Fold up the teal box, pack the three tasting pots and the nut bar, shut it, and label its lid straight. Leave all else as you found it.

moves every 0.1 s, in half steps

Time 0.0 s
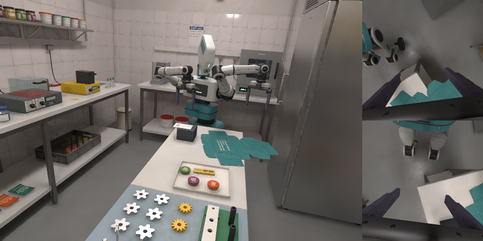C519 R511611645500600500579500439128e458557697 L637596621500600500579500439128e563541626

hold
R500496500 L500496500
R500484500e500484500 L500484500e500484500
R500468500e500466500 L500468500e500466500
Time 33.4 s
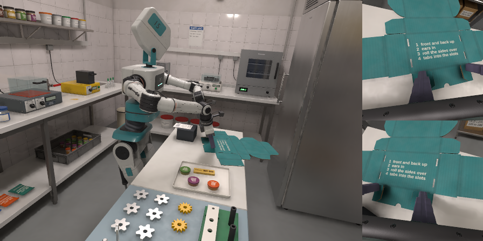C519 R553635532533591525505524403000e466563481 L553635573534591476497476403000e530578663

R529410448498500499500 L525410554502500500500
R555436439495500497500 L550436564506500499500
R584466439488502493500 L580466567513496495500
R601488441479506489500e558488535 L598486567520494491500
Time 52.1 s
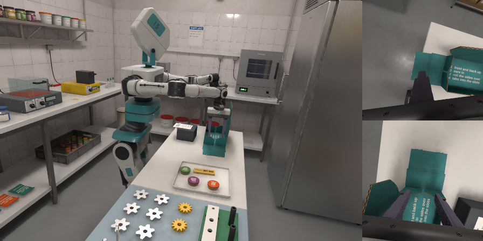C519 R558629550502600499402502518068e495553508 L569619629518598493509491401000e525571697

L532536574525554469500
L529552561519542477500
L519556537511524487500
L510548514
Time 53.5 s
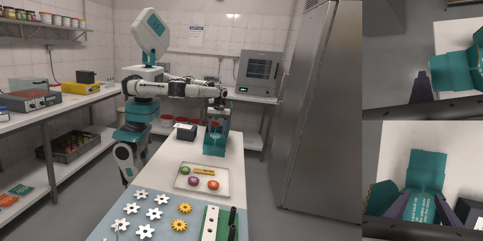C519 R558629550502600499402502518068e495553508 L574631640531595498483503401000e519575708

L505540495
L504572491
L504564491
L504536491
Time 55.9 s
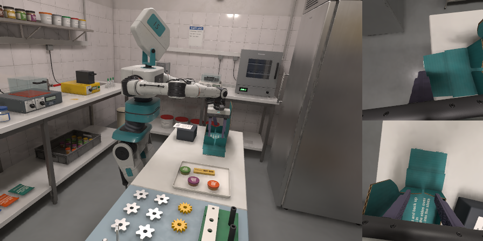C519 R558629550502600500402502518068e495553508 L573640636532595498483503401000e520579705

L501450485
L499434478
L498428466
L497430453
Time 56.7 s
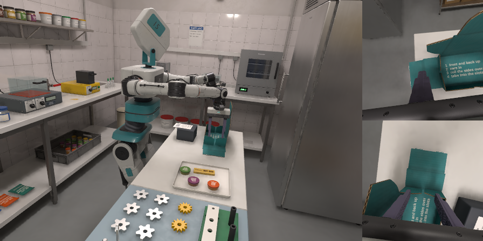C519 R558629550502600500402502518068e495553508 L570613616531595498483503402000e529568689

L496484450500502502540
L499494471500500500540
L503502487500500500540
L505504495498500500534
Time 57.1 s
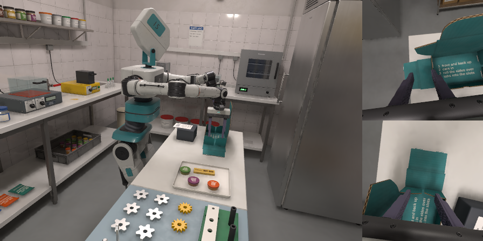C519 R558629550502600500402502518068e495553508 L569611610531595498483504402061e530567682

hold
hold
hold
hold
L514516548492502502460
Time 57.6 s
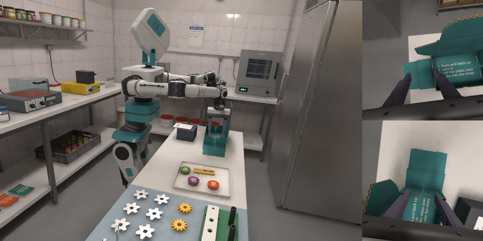C519 R558629550502600500402502518068e495553508 L569612611531595496482502402066e530567682

L523528597483504504460
L526536617477504506460
L521546606477504506460
L516576576477504506462
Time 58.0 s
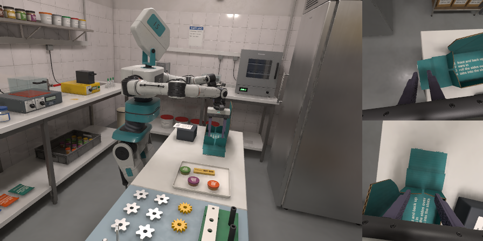C519 R558629550502600500402502518068e495553508 L573620635527594480480485403026e520573708

L514604548479502505500e444536565
L510622522486502503500
L505618503494502501500
L502576491498500500500
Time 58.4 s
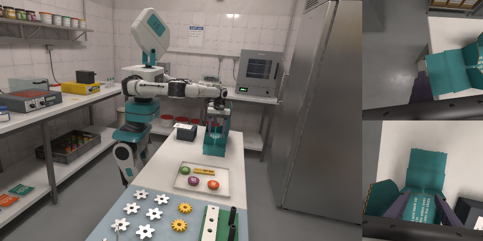C519 R558629550502600500402502518068e495553508 L574645639524592471478476405000e511582717

L500528484
L502504481
L500498484
L502486489
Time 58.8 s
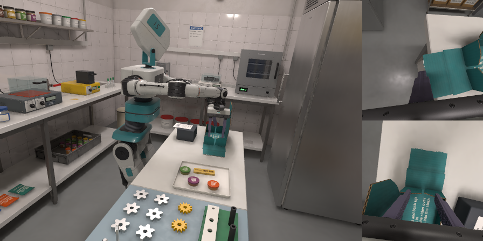C519 R558629550502600500402502518068e495553508 L574645636525592471479476405000e512584715

L502474489
L501464487504500499500
L502458483510500498500
L501454479516498498500
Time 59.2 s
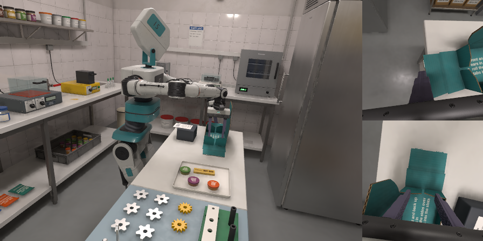C519 R558629550502600500402502518069e495553508 L573636635527594477480482404000e514581714

L500448475522498497500
L498436466528496495500
L496426456530496495500
L495428444520498497500
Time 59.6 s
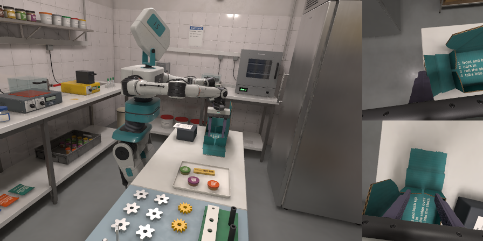C519 R558629550502600500402502518068e495553508 L572622627531595496482502402000e524574700

L494440433
L493456430
L493470430500500500540
L496484448500500500540
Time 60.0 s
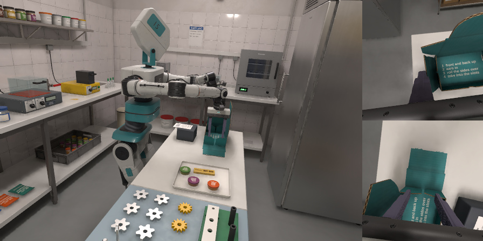C519 R558629550502600500402502518068e495553508 L569612613531595498482504402000e529568685

L499494469500500500540
L503500487500500500540
L503502495500500500540
L504504499498500500538
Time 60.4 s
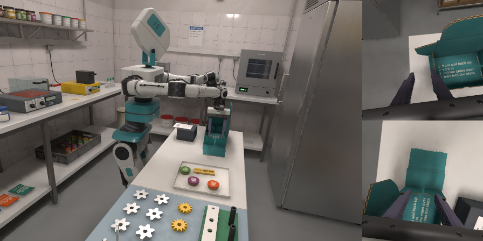C519 R558629550502600500402502518068e495553508 L569611611531595498483504402056e530568682

hold
hold
hold
L502508483
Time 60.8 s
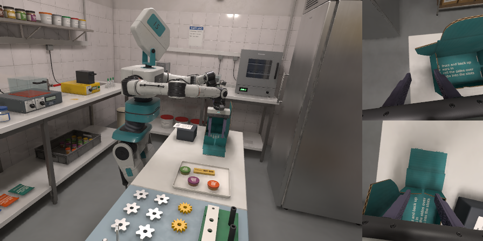C519 R558629550502600500402502518068e495553508 L569611610531595497483503402065e530568682

L501514469
L499524463
L499532463
L501538469498500500500
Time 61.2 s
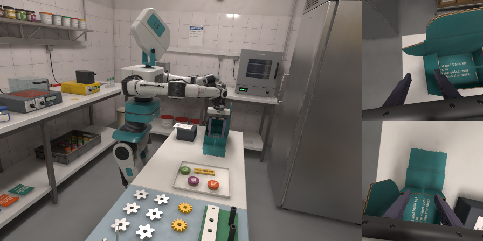C519 R558629550502600500402502518068e495553508 L567616603531595497483502402065e531569676

L500544473496502501500
L502548481
L502550489499500502500
L503544497
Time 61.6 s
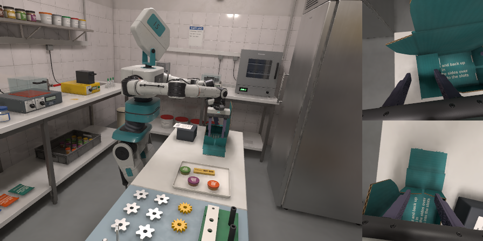C519 R558629550502600500402502518068e495553508 L567625599531595494482500402065e531574675

L504538501500500502485
L504534501
L504538499500500502477
L505544497
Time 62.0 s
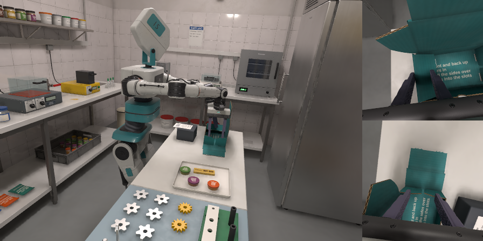C519 R558629550502600500402502518069e495554508 L567631599531595494482499402042e530577675

L504550499502500501489
L504546501
L505532503502500500467
L507514511
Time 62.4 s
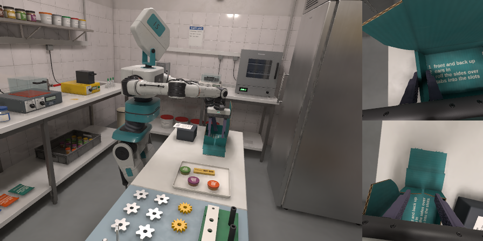C519 R558629550501600500402501518069e495554508 L567637600531595494482499402019e529580676

L507508513
L507508511
hold
hold
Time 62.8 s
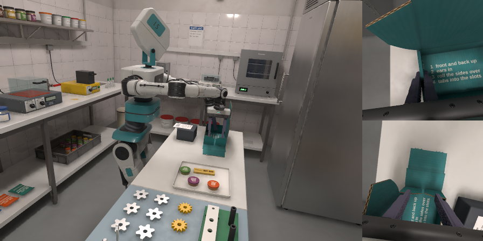C519 R558629550501600500402501518069e495554508 L567637601531595494482500402008e529580677

L504520501
L505530503
L505540503
L505550503
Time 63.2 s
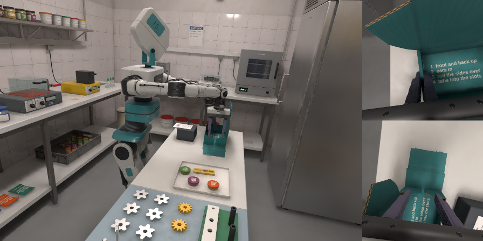C519 R558629550502600500402502518069e496554508 L567637601531595494482500402008e529580677

L505556503
L505562503
L505562503
hold
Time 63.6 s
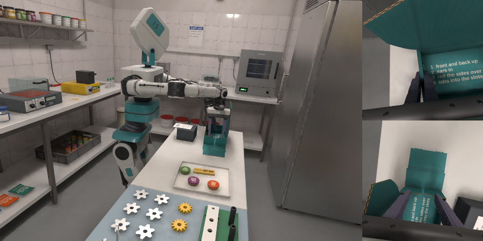C519 R558629550502600500402502518069e496554508 L567638601533594494482500402009e529581677

L503558503
hold
hold
R499512502 L503538503
R497486497499496504460 L503522503
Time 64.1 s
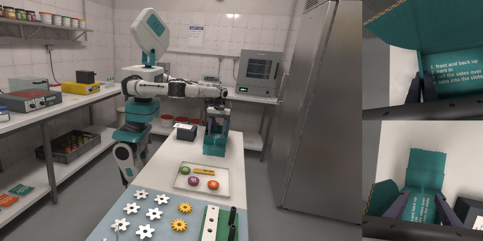C519 R557629550500600500402500517069e496554508 L567638601533594494482500402009e529581678

R496460474496482501460 L503518503
R496442450495462495460 L503516503
R493460436490444492460e468470460
R491484430486432493467e463478457
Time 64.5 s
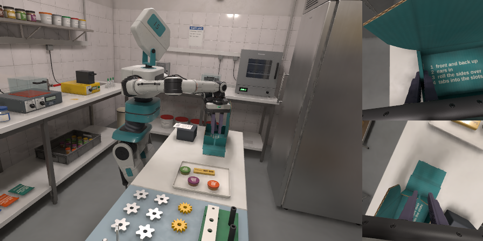C519 R555619539505600494401504485029e491548502 L567638601532594494482500402009e529581678

R493496430486428493500
R493500430486428493500
R493500430486428493500
R494502432486428493500
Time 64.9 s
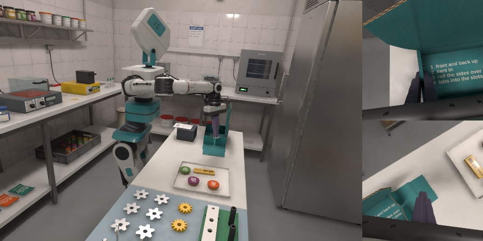C519 R553618524516598489424505435000e481548492 L567638601532594494482500402009e529581678

R494508433486428491500
R493516438486426491500 L503516503501500504500
R497536453484426494500
R501554471486432493500
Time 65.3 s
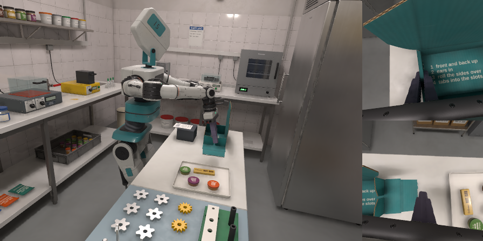C519 R551623512528596490470499405000e468551483 L567638601532595494482500402009e529581678

R501558487491458496500e480518486
R501550496
R502528501
R502512500
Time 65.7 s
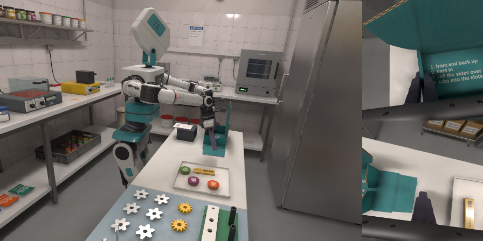C519 R551631511530595491482496402000e466555481 L567638601532595494482500402009e529581678

hold
hold
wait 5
R501538504
R499568506
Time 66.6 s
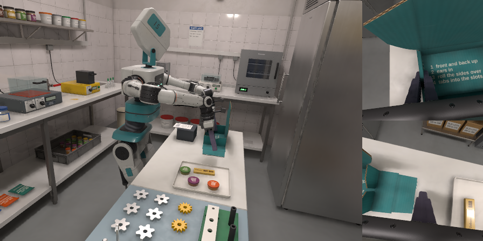C519 R551634511530595491481497402000e467556481 L567638601532595494482500402009e529581678

R501564506
R504538507
R504518516
R505504519
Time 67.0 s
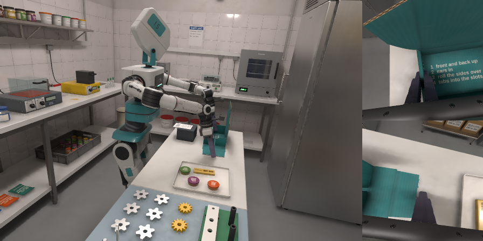C519 R551643513530595490481496402000e469559482 L567638601532595494482500402009e529581678

R505492519
R505478511
R504464509
R503456514
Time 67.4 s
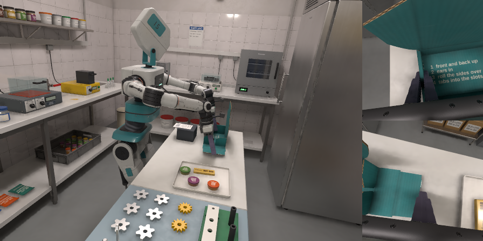C519 R551639515530595490481496402000e469558483 L568638601532595494482500402009e529581678

R504450517e500476502
R508446523e506470507
R507446529
R507454527
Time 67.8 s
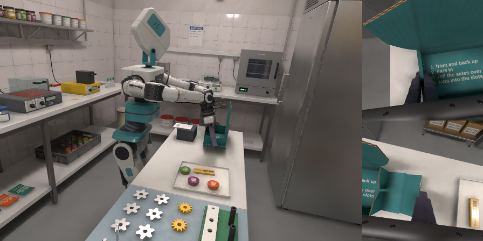C519 R552629518530595490481496402000e470552484 L568638601532595494482500402009e529581678

R503494503
R498538476
R495562464
R496564468
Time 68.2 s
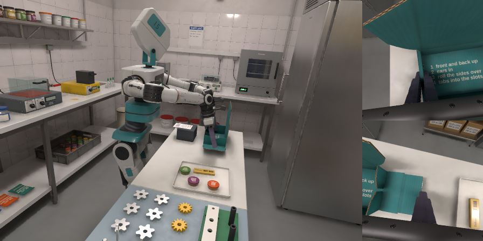C519 R551632516530595491481496402000e469555483 L568638601532595494482500402009e529581678

R498560476
R501550485
R502530501
R504510516
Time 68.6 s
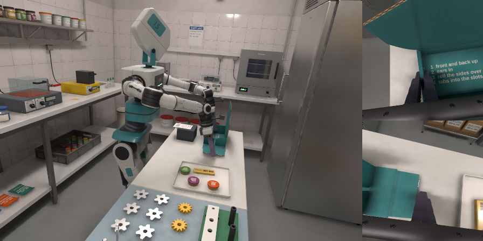C519 R551642513530595491481497402000e469559482 L568638601532595494482500402009e529581678

R504488516
R504468509
R506446515e500474502
R506432523e503464505
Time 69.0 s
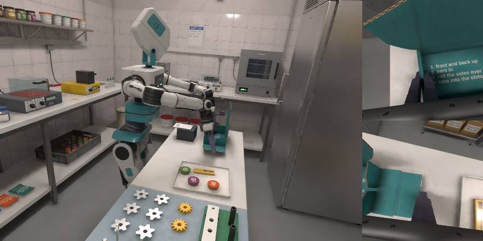C519 R551636516530595491481496402000e469556483 L568638601532595494482500402009e529581678

R509426537
R509428547
R512434559
R514444567
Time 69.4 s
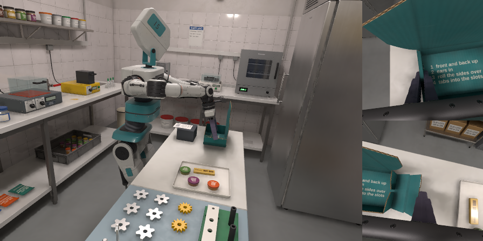C519 R553620525530595491481496402000e474549486 L568638601532595494482500402009e529581678

R515456570
R514468569502500500540
R512482551502500500540
R509492527500500500540
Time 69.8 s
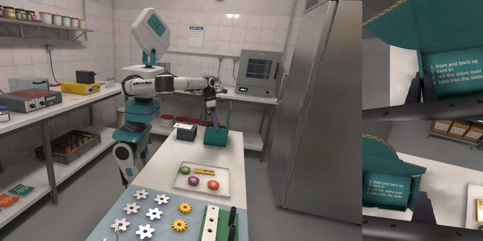C519 R556612539530595491481497402000e481545493 L568638601532595494482500402009e529581678

R505498511500500500540
R503502503500500500540
R502504500500500500540
R502504500500500500526
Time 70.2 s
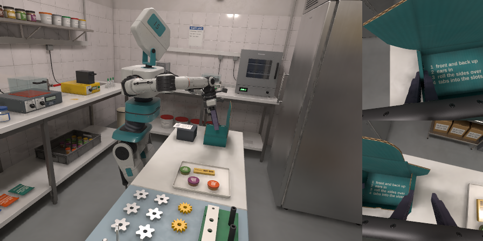C519 R556611540530595491481496402060e482545494 L568638601532595494482500402009e529581678

hold
hold
R506508515
R509514531
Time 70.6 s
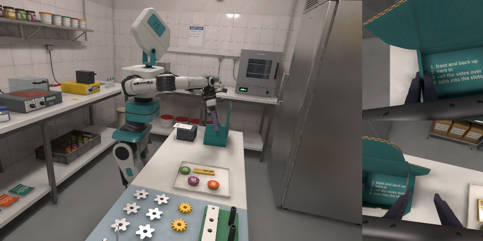C519 R556612542530595491481497402066e483545495 L568638601532595494482500402009e529581678

R511522536502498500500
R510528535
R509534531502500501500e519504520
R508540525502500501500e516510515
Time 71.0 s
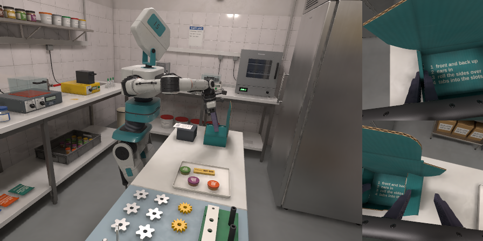C519 R558616548530595492482498402066e487546499 L568638601532595494482500402009e529581678

R506544517504500499500e510518506
R504546509
R502542501
R502536500500500500484
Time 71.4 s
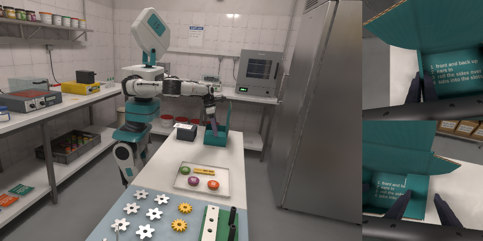C519 R558626552531595494482500402066e489550500 L568638601532595494482500402009e529581678

R502532500
R502532500500500502476
R503538503
R502544500499500502482
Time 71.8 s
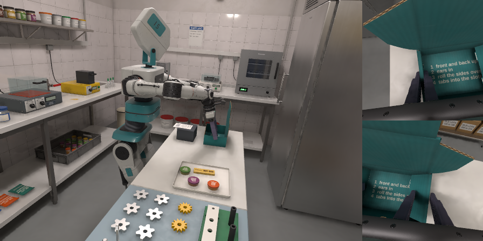C519 R559633552531595495482501402042e490554500 L568638601532595494482500402009e529581678

R501538498
R501530496498500500468
R501516487
R499510486
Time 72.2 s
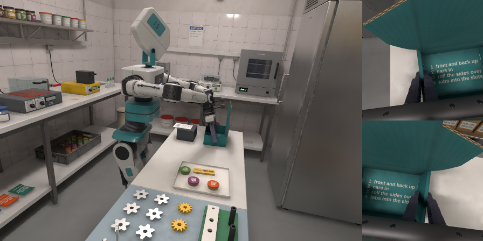C519 R558637551531595496482501402021e490556500 L568638601532595494482500402009e529581678

R499510486
hold
hold
hold
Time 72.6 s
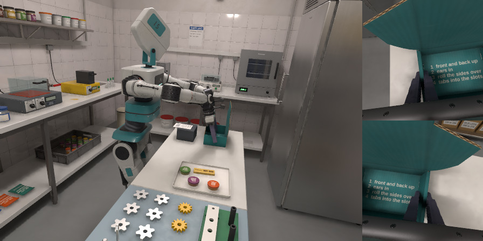C519 R558637551531595497482503402018e488556498 L568638601532595494482500402009e529581678

R500508490
R500504490
R500504492
hold
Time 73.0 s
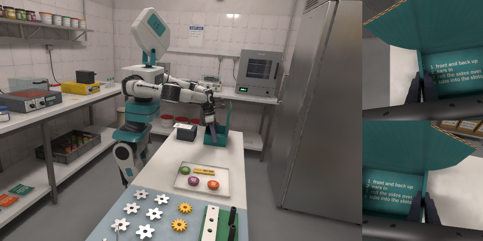C519 R558636550531595496481502402009e488556498 L568638601532595494482500402009e529581678

hold
R501520498
R501534498
R501546498
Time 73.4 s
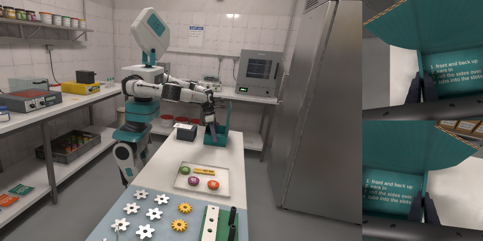C519 R558636550531595494481500402008e489556499 L568638601532595494482500402009e529581678

R501556498
R501562496
R501566496 L500516500
R501568496502498501500
